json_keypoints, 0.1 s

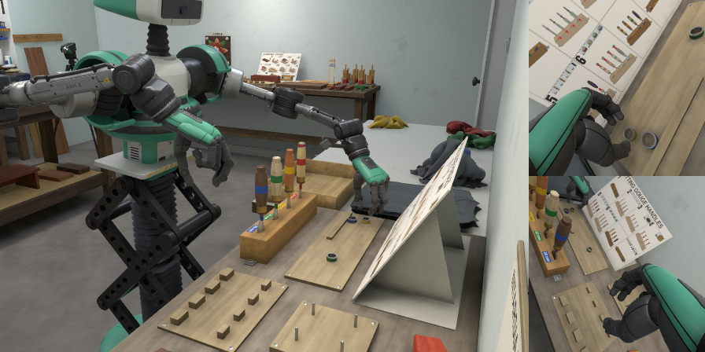R 437 -384 255, 0 0 -100, 82 57 0, 34, tips 15 22 125, 24 71 126, 6 71 126, -10 41 66, -21 39 59. L 631 99 53, 0 0 -100, -87 50 0, 33, tips 15 -23 124, 24 -71 125, 6 -70 125, -10 -40 66, -22 -39 60. Base. Camera 901 -1038 524, -43 84 -32, 89 45 0
{"right": {"points": [437.4, -383.4, 374.8, 415.1, -399.0, 254.8, 459.4, -368.1, 254.7], "thumb": [14.5, 22.1, 124.6], "index": [23.9, 71.1, 125.9], "middle": [5.9, 71.1, 125.6], "ring": [-9.5, 40.5, 65.6], "little": [-20.9, 38.7, 59.3]}, "left": {"points": [631.7, 99.6, 173.3, 608.4, 112.3, 53.4, 654.0, 86.2, 53.3], "thumb": [14.9, -23.0, 124.3], "index": [24.0, -70.6, 125.1], "middle": [5.8, -70.5, 124.9], "ring": [-9.7, -40.2, 66.0], "little": [-21.7, -39.1, 59.8]}, "base": [0.0, 0.0, 0.000]}

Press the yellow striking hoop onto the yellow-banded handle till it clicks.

{"right": {"points": [437.6, -383.3, 374.6, 415.3, -398.9, 254.7, 459.5, -368.1, 254.6], "thumb": [14.7, 22.0, 124.6], "index": [23.8, 71.1, 125.9], "middle": [5.8, 71.1, 125.5], "ring": [-9.5, 40.7, 65.7], "little": [-20.6, 38.7, 59.3]}, "left": {"points": [631.9, 99.5, 169.1, 608.7, 112.1, 49.2, 654.4, 86.1, 49.1], "thumb": [15.1, -23.0, 124.3], "index": [23.8, -71.3, 125.0], "middle": [5.8, -70.8, 124.9], "ring": [-9.7, -39.8, 65.7], "little": [-21.4, -39.5, 59.4]}}
